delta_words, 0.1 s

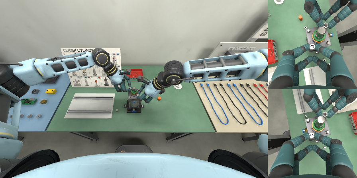R 43 431 260, -44 89 10, 22 0 98, 8, tips 18 -13 130, 19 11 130, -19 6 129, -19 -6 129. L -42 433 312, 44 89 -10, -22 0 -98, 8, tips 19 11 130, 19 -13 131, -19 -6 128, -19 6 128. Base. Head 0 54. Camera 620, 0 81 58, 100 0 0

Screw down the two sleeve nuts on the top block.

R up 1 near 1 cw 2 close 8t500515493i500478488m500482489r500519489 L right 0 cw 2 close 8t500486494i500524487m500517490r500482490 B500500500
